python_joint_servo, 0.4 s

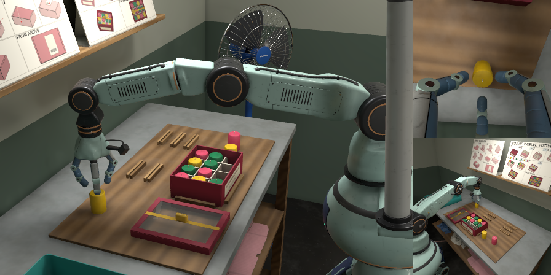R joints -19 66 29 -3 78 -46, 648 229 95, -1 0 -100, 42 91 0, 49, tips 0 -33 146, 28 16 146, -28 16 146. Torso joints 270. Base. Camera -11 1183 776, 31 -85 -44, -94 -34 0
arm.servo_j([-0.331, 1.146, 0.511, -0.045, 1.356, -0.796])
arm.gripper.move(0.049)
arm.move_thumb(0.000, -0.033, 0.146)
arm.move_index(0.028, 0.016, 0.146)
arm.move_middle(-0.028, 0.016, 0.146)
torso.move(0.270)
base.move(0.000, 0.000, 0.000)

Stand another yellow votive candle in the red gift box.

arm.servo_j([-0.330, 1.175, 0.511, -0.045, 1.327, -0.795])
arm.gripper.move(0.053)
arm.move_thumb(0.000, -0.035, 0.146)
arm.move_index(0.030, 0.017, 0.146)
arm.move_middle(-0.030, 0.017, 0.146)
